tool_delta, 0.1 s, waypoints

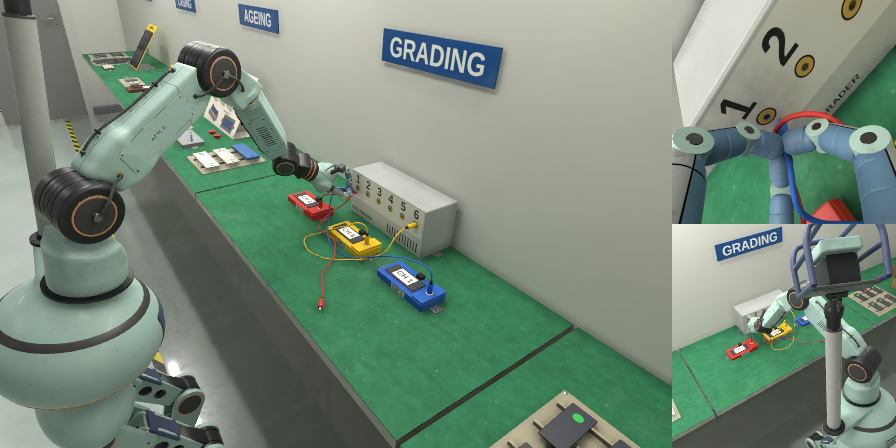R 54 590 1222, 75 55 37, -40 82 -41, 2, tips 0 -8 131, 8 2 133, -10 3 133. Base. Camera 686, 1 50 86, 100 -2 0

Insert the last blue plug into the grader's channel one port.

R500498502510499500498t500501499i492498495m508498495 B501500500
